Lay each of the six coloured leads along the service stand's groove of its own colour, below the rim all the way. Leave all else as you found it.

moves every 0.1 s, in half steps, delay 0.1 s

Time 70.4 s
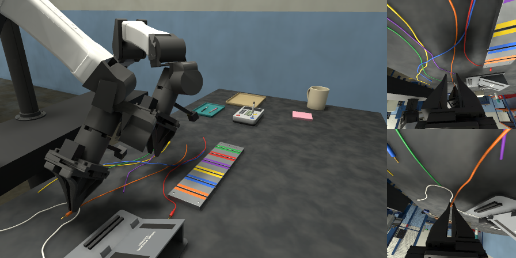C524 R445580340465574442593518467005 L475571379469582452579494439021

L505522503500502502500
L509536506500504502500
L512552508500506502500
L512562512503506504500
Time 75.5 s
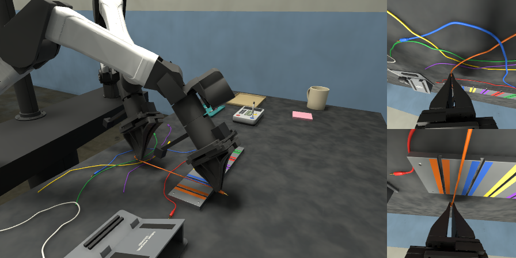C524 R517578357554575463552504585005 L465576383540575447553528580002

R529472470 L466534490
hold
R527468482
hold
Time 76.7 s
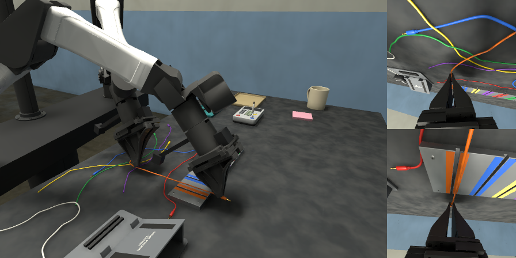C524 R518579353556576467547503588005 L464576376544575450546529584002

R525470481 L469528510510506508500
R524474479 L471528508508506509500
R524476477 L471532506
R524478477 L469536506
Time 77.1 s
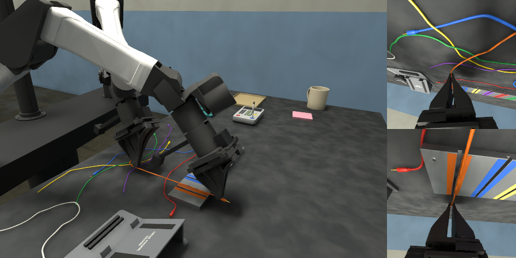C524 R518580352556576467547503588005 L464576376544574450546529584002

R520492478497504486500 L470544512512506510500
R520502478498504488500 L471548518
R529496480 L475546519512506510500
R535490481497502484500 L477540517
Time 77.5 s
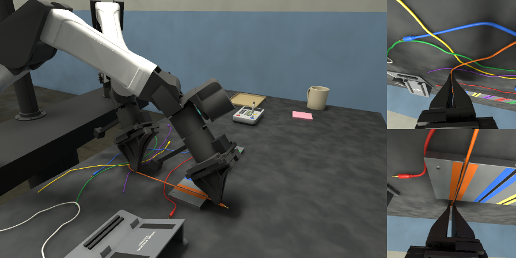C524 R517582352556576468547503588005 L463580376544575450546529584002

R537494481 L478538514
R535498483 L479536508510506508500
R533498483 L477534509
L477532509
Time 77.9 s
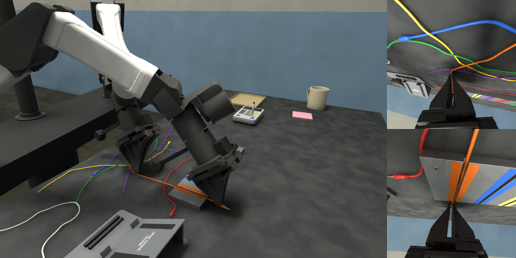C524 R518584352556576468546504589005 L464581375544575450546529584002

R533486481
hold
hold
hold
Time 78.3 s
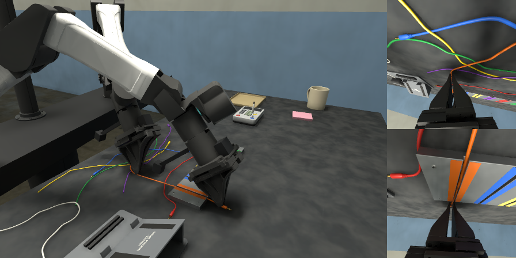C524 R518584351557576468546503589005 L464581375544575450546529584002

R520492490498502490500 L483520509507504507500
R513494493499502494500 L489510504503502504500
R511494494 L487510507
R511494494499502496512 L487512507505504503512
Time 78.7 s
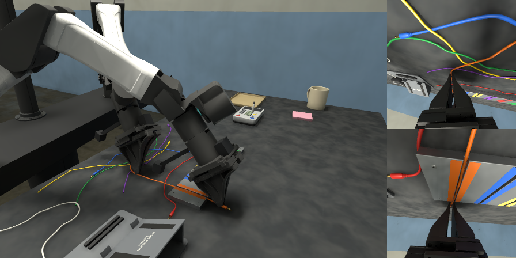C524 R518584352557576468546503589005 L465580375545574450545530584002

R509496494 L489510504503502504500
R506498497500500498500 L492506502
R503502495
hold
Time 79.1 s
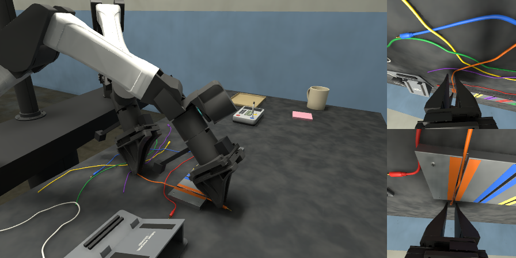C524 R519583352557576468546503589017 L465580375544574450546530584014

hold
hold
R502502498
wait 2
R500488498 L494488501500502502500
R496472503 L496470503500500500500
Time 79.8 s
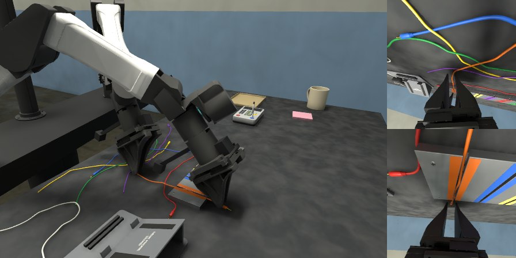C524 R519583352557576468546503589017 L465580374544574450546530584014

R483460509500498502500 L512456512500494500500
R473448518500494502500 L539448523500484500500
R463442532500488502500 L571462539502472502500
R457444543500482502500 L603480559507460503500
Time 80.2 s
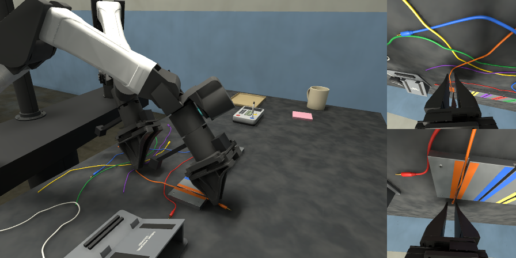C524 R516580353555577469545504589017 L467577378545576454542528587014

R450454546501478504500 L625488577509450502500
R443464544499476506500 L633490584509446502500
R441472540499474506500 L626500594508442500500
R437476541501472506500 L616508606510438500500
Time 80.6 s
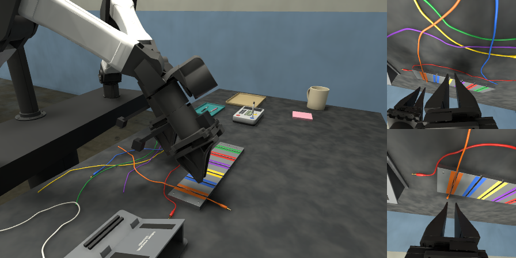C524 R507573361556579476533506594017 L489573391555579472514524596014

R428478551501464506500 L606510616512434500500
R421476564501456506504 L597502611511432496507
R410480583501448506500 L577490593510436488500
R402484594501442506500 L556482567509444484500
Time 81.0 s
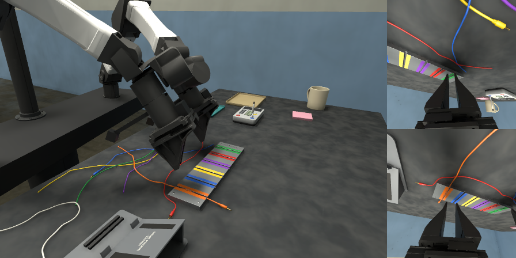C524 R495571368555582486515507599020 L508573409561579498478520596014

R394488602501436506500 L518482527510462488500
R392490603501434506500 L482486489511482494500
R390492595501436506500 L448494465512500500500
R392494584501440504500 L434500454513512506500
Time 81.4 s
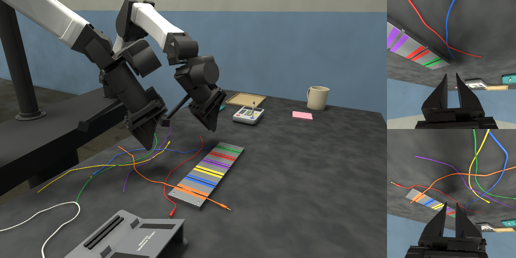C524 R473569389551585511470506595021 L514569418565573523450517585021

R401498568500446502500 L437504457512516508500
R415502553502454502500 L451502467511514506500
R440500536502468502500 L468502480509508504500
R462498524502478500500 L482504489507504503500
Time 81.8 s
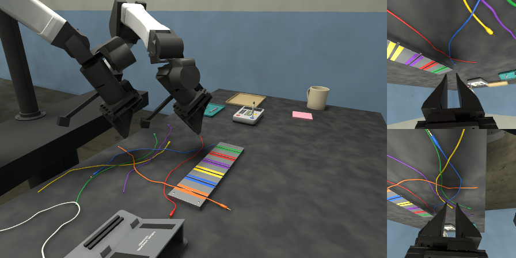C524 R454569403541587528438504578021 L503568411564573523457510590021

R480496512 L491506494
hold
hold
hold
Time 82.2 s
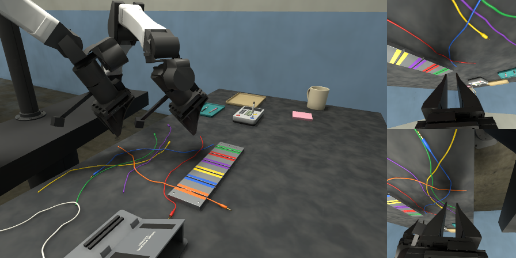C524 R449569405538587532431504573021 L500568409563574523458507591021

R495510497500492500500 L498508498500504500500
R493524487500486502500 L495512497500510500500
R490544482501478504500 L491528496500514500500
R490558478499476504500 L489540496500516500500
